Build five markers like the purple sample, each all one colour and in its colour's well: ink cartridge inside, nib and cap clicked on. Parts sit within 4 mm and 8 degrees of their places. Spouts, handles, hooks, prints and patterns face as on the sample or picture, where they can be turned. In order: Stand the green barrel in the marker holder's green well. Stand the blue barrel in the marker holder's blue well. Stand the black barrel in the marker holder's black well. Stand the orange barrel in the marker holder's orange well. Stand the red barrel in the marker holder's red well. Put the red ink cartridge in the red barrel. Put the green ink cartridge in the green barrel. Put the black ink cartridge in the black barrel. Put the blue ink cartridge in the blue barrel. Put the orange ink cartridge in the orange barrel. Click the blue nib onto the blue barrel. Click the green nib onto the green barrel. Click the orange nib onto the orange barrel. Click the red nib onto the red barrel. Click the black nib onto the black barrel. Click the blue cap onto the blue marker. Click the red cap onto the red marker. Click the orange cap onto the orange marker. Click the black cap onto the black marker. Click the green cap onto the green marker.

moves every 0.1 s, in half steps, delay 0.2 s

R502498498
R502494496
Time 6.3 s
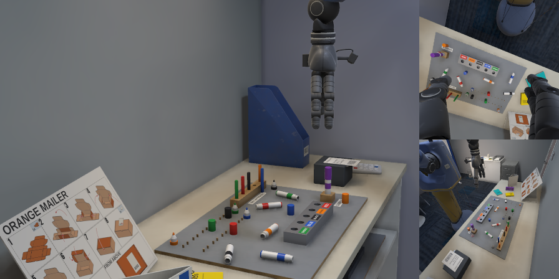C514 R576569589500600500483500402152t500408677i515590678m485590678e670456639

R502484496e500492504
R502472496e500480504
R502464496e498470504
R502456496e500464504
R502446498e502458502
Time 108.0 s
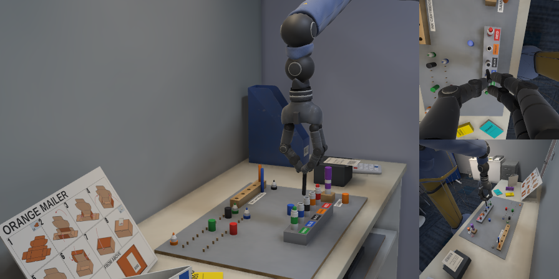C514 R567607602505600498589494455000t500487676i515512678m485507677e619478685

hold
R506500500
R508502506
R512504509
R512504509500500498500
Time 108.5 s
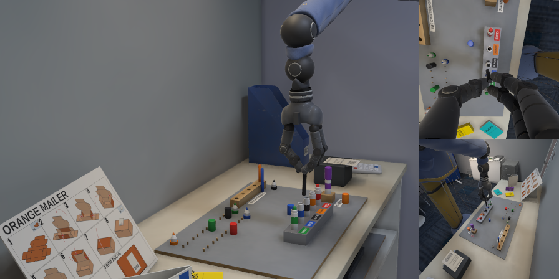C514 R567607603505600498589494455000t500487676i515512678m485507677e619479685

R510504507
R506504504
R502504500
R502504498
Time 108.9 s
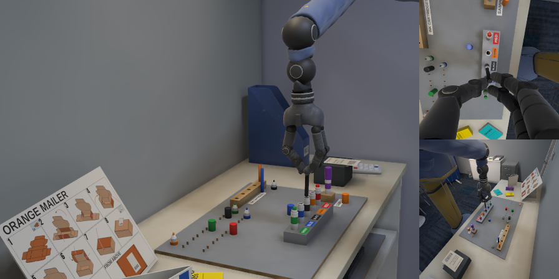C514 R569609605506600498589493455000t500487676i515512678m485507677e622480687

R502504496
R502504496
R502506498
R502508498
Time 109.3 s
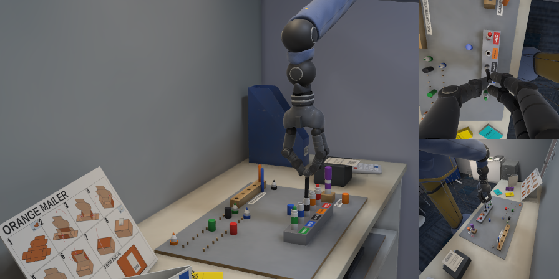C514 R569610605506600498589494455000t500487676i515512678m485507677e621481686

hold
hold
Rt500504499i500492497
hold
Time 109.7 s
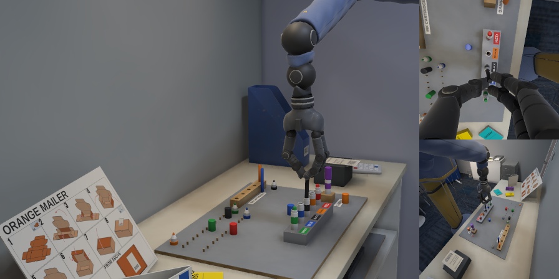C514 R569612605506600498589493455000t500487676i515512678m485507677e621482686

hold
hold
hold
R504496496
hold
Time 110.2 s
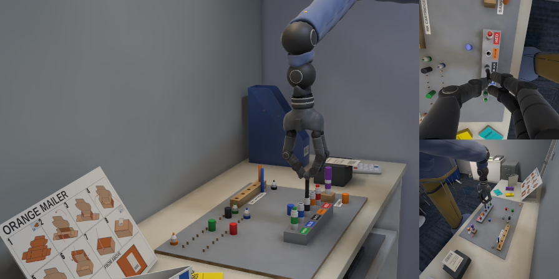C514 R569612605506600498589494455000t500487677i515511678m485507677e621482686

hold
hold
R500508498500500498500
R498522498500500496500
R498534498
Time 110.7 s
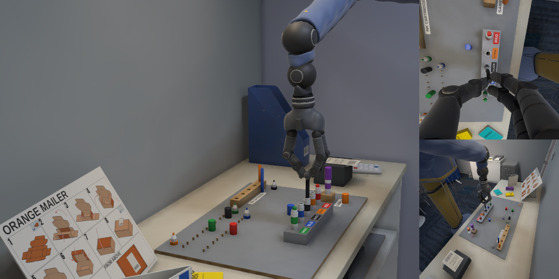C514 R569612605506600498589493455000t500487677i515511678m485507677e621482686

R498542498e486524491
R500546498e488522493
R502542498500500500500
R502530498
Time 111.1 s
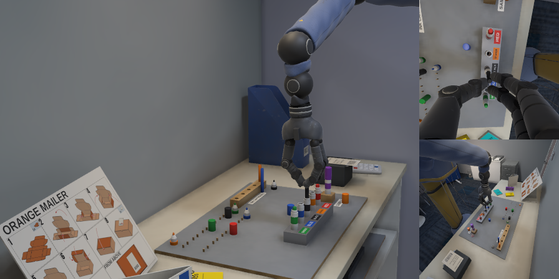C514 R569619605508600498589492455000t500487677i515511678m485507677e618486685

R502518496t500503499i500494498
R502508496t500501500i500498499
R502502498t500499500i500501500m500501500
Rt500498500i500502500m500503500
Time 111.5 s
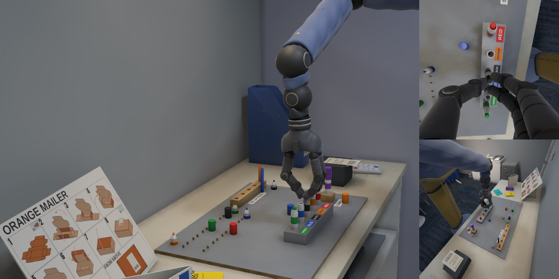C514 R569627605509600498589491455000t500487677i515512678m485507677e616490684

R502498498t500496500i500503500m500504500
Rt500496499i500504499m500505500
Rt500493500i500507500m500510501
Rt500495500i500506500m500509501
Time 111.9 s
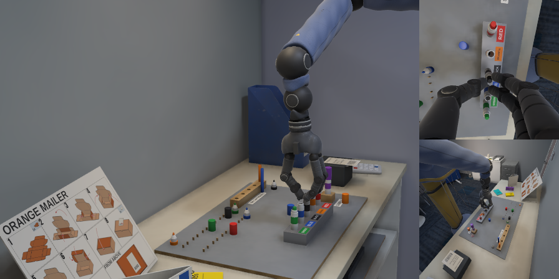C514 R569627605508600498589491455005t500484677i515514678m485510677e616490684

Rm500507501
hold
R502488496
R502474498t500501500i500499500
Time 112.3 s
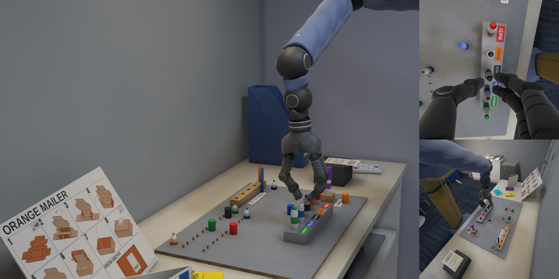C514 R569627605508600498589491455018t500478677i515520678m485519678e616490684

R497452510500502500500
R491432528500506500500
R481420555502512500500e549458529
R474418585502516500500e562458533
